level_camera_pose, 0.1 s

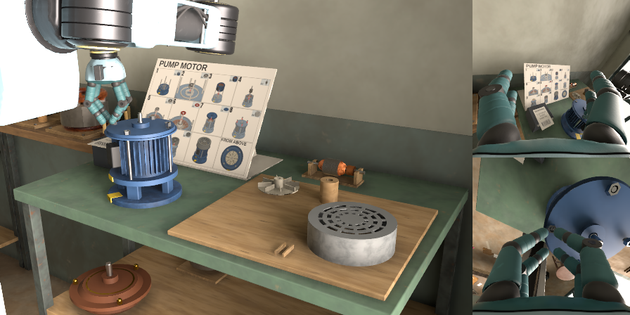R -293 279 1136, 0 100 0, 100 0 -7, 7, tips 18 -12 131, 19 12 131, -19 11 131, -19 -12 131. L -515 68 1336, 93 7 35, 35 -31 -88, 112, tips 19 66 131, 19 -66 131, -19 -66 131, -19 66 131. Base. Camera 472, 0 32 95, 100 1 0
R427570534500600500600500493007t500500500i500500500m500500500r500500500 L371517584593507535535469412112t500500500i500500500m500500500r500500500 B500500500

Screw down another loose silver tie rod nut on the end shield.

R429570535500600500585500552008r500501500 L371517584593507535536469412112
